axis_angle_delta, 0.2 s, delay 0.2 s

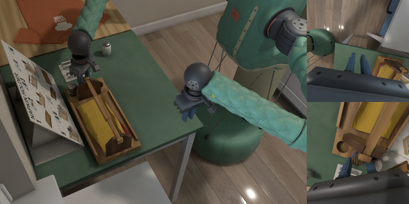R 900 -55 74, 0 0 -100, 81 58 0, 36. L 654 357 183, 1 -1 -100, 100 1 1, 16. Base. Camera 1145 902 1129, -34 -54 -77, -88 46 6

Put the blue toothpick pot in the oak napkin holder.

right position: 0.0 0.0 -1.7; rotation: 0.84 -0.50 -0.23 0.1; gripper: 3.2
left position: 0.0 0.0 0.0
base: 0.0 0.0 0.0
